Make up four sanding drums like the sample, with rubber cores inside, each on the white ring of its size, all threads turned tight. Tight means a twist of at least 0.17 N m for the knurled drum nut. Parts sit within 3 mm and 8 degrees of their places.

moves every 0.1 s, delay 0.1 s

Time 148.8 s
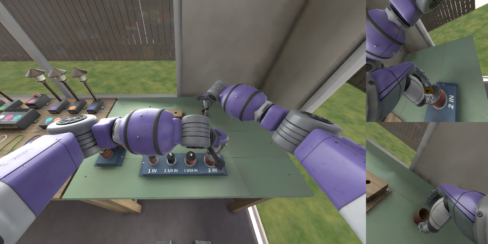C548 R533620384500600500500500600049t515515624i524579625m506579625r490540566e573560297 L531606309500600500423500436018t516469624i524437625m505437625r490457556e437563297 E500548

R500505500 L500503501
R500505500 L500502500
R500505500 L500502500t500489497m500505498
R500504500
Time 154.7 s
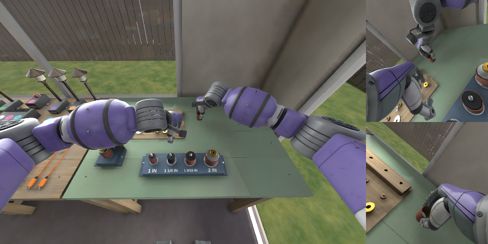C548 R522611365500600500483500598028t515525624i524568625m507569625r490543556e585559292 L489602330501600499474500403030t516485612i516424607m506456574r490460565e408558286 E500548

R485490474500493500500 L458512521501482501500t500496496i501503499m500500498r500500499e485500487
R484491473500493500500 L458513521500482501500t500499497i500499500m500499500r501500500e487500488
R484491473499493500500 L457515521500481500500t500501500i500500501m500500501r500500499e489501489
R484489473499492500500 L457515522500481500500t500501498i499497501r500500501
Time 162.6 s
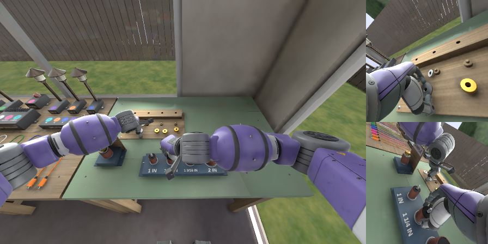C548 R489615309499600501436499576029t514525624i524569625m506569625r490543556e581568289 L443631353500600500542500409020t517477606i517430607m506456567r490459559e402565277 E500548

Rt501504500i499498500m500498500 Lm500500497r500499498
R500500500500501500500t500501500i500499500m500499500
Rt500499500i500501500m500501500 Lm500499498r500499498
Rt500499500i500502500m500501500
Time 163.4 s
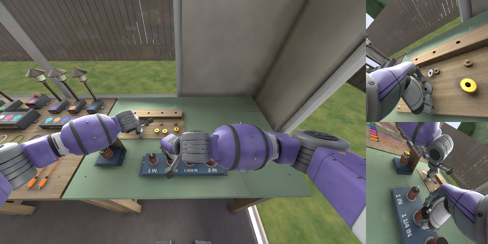C548 R489613309499600501436499577036t514522624i524572625m506572625r490543556e581568289 L443631353500600500542500409020t517477606i517430607m506455563r490458556e402565277 E500548

R501476501i500505500r500499505
R503477503r500499505
R507481507r500499505
R514482516r500498504e513482502
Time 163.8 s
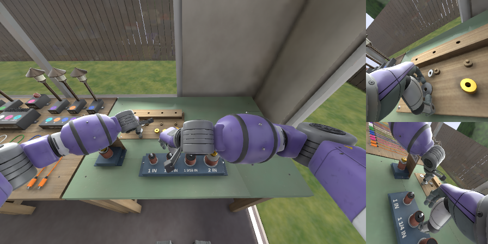C548 R491602310499600501436499577048t515515624i524578625m506579625r490541563e582563291 L443631353500600500542500409020t517477606i517430607m506455563r490458556e402565277 E500548

R522482524r500499503e520478499
R528481530
R532482533
R533482536
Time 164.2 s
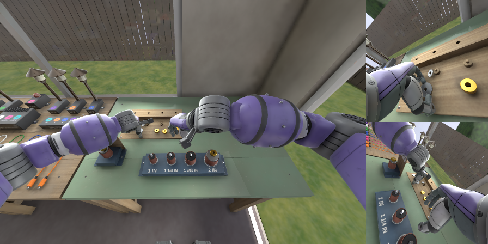C548 R502594322499600500436499577048t515515624i524578625m506579625r490540566e592554290 L443631353500600500542500409020t517477606i517430607m506455563r490458556e402565277 E500548

R534483537
R534484536
R534484536
R532485535500499500500
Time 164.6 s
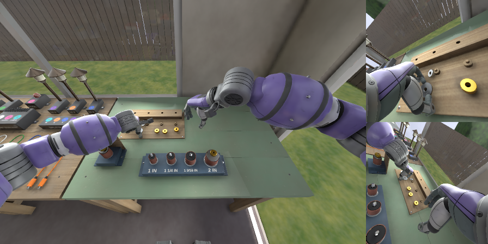C548 R515588336499600500436499577048t515515624i524578625m506579625r490540566e599548287 L443631353500600500542500409020t517477606i517430607m506455563r490458556e402565277 E500548

R529487532
R526489527
R520491521
R512495514e501493501
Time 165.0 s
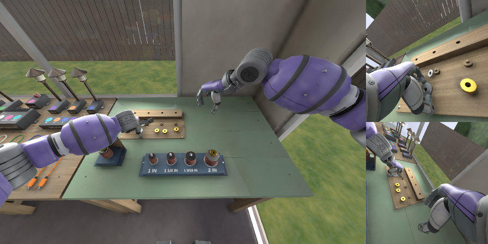C548 R528582350499600500435499576048t515515624i524578625m506579625r490540566e602544285 L443631353500600500542500409020t517477606i517430607m506455563r490458556e402565277 E500548

R507497508
R503499504
R501500501
hold
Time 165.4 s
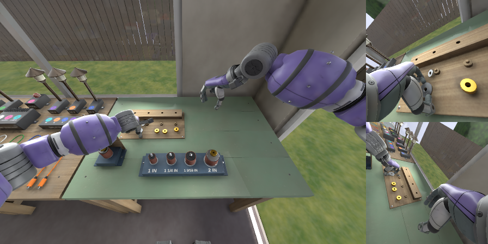C548 R530581352499600500435499576048t515515624i524578625m506579625r490540566e602542285 L443631353500600500542500409020t517477606i517430607m506455563r490458556e402565277 E500548

hold
L500498500
L500496499
L501493499
L504490497500502501500
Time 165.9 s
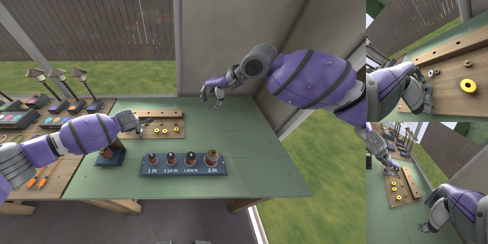C548 R530581352499600500435499576048t515515624i524578625m506579625r490540566e602542285 L443630353500600500542500409020t517477607i517430607m506455563r490458556e402564276 E500548

L512486492500505501500
L521484487500508500500
L530482481500512500500
L536481476500515500500
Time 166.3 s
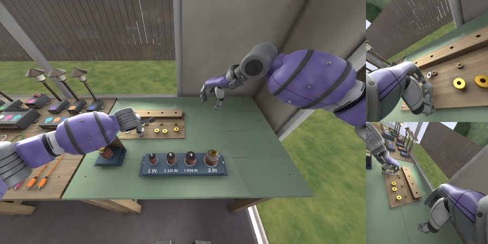C548 R530581352499600500435499576048t515515624i524578625m506579625r490540566e602542285 L450624349500600500534501406020t517477607i517430607m506455563r490458556e401563276 E500548

L540481473499517500500e500495503
L541481473499517500500e502495506
L542482473500518500500e505497508
L541485473499517500500
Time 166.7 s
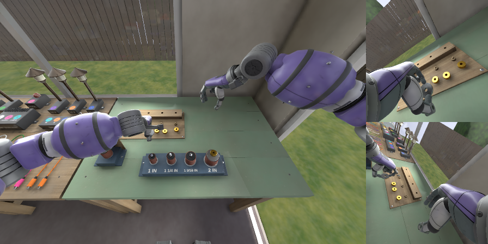C548 R530581352499600500435499576048t515515624i524578625m506579625r490540566e602542285 L465616339499600501512501401020t517477607i517430607m506455563r490458556e401561278 E500548

L541485474499517499500
L542485473499518499500
L543487472500518500500
L543488472500517500500e520501516
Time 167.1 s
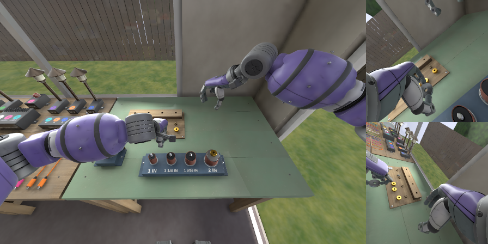C548 R530581352499600500435499576048t515515624i524578625m506579625r490540566e602542285 L483609327500600500486500401020t517477607i517430607m506455563r490458556e406562282 E500548

L542490473499517500500e522500516
L540493474499517500500e523502514
L534498477500514500500e521505511
L526502483500511500500e517505507
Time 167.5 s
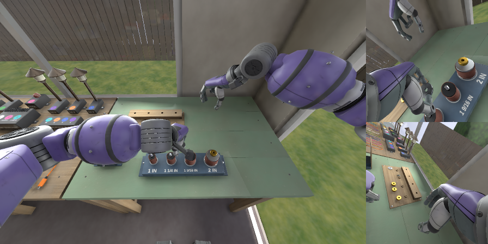C548 R530581352499600500435499576048t515515624i524578625m506579625r490540566e602542285 L503605313499600500458500409020t517477607i517430607m506455563r490458556e418564289 E500548

R500500500 L517505490500507499500e511505503
L508507495500504499500
L502506498
hold
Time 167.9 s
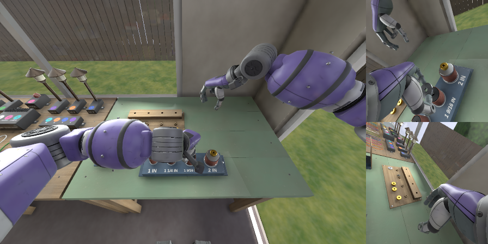C548 R530581352499600500435499576048t515515624i524578625m506579625r490540566e602542285 L509608309500600500450500414020t517477607i517430607m506455563r490458556e421565290 E500548

hold
hold
hold
L499502501499499500500
L500504501
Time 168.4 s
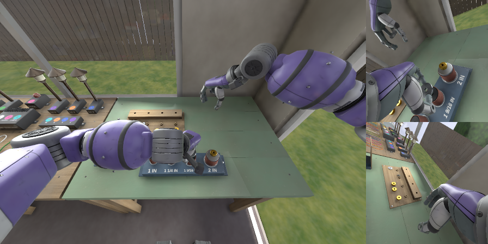C548 R530581352499600500435499576048t515515624i524578625m506579625r490540566e602542285 L509608309500600500450500414020t517477607i517430607m506455563r490458556e421566290 E500548

L500504500
L500503500
L500503500
L500503500
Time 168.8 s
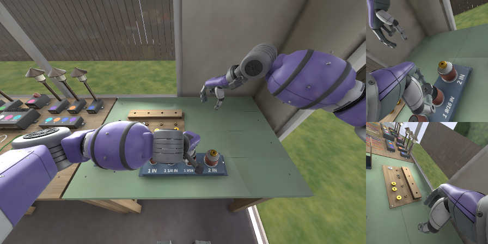C548 R530581352499600500435499576048t515515624i524578625m506579625r490540566e602542285 L509609310500600500450500413020t517477607i517430607m506455563r490458556e421566290 E500548

L500503500
L500503500t499496499r500499500
L500503500
L500503500
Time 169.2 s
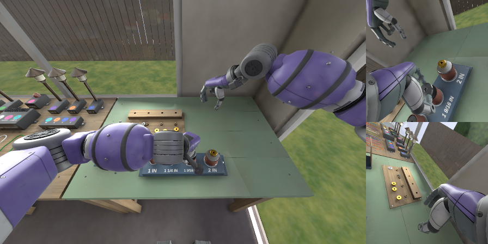C548 R530581352499600500435499576048t515515624i524578625m506579625r490540566e602542285 L509611310500600500450500413020t517477607i517430607m506455563r490457556e421567289 E500548

L500504500
L500505500
L500506500
L500506500
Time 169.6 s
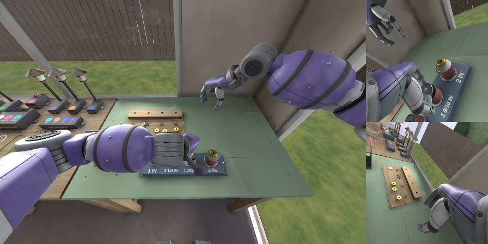C548 R530581352499600500435499576048t515515624i524578625m506579625r490540566e602542285 L509613310500600500450500413020t516477607i517430607m506455563r490457556e421568289 E500548

L499505500
L499504500
L500503500
hold
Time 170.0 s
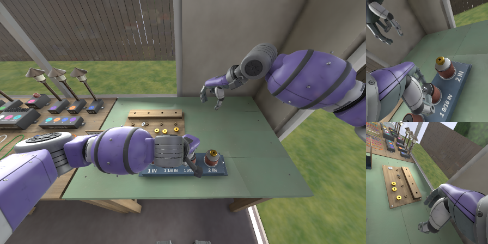C548 R530581352499600501435499576048t515515624i524578625m506579625r490540566e602542285 L509614310500600500450500413020t516477607i517430607m506455563r490457556e421569288 E500548

L500500500
hold
hold
hold
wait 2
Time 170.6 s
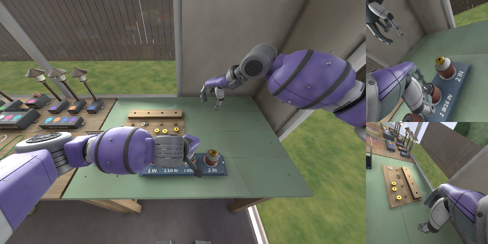C548 R530581352499600500435499576048t515515624i524578625m506579625r490540566e602542285 L509614309500600500450500413020t516477607i517430607m506455563r490457556e421569288 E500548

L500500500500501500500t500498499i500503499
Lt500499500i500501500
L500500500500501500500t500501500i500499500
L500499500t500502500i500498500
L500494500t500503500i500497500
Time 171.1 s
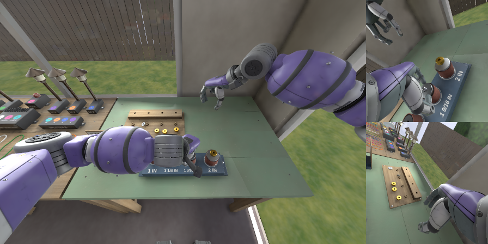C548 R530581352499600500435499576048t515515624i524578625m506579625r490540566e602542285 L509614309500600499449499414021t516478607i517429608m506455563r490457556e420569288 E500548

L500488500t501497500i500503500m500501511r500503511
L500483501t501495500i500505500
L498481503500499500500
L490486509500497500500t500497500i500505500r500500502
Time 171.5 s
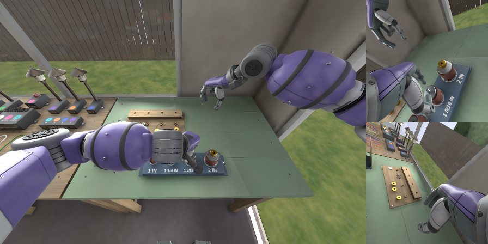C548 R530581352499600500435499576048t515515624i524578625m506579625r490540566e602542285 L509608310500600500450500414016t517475607i517432608m506456573r490460566e420566290 E500548

L480495516500494500500t500498500i500505500
L471502524500491500500t500498500i500505500
L465506530500489500500t501497500i501505500e477492490
L461509534500487500500t501497500i501505500e476491488
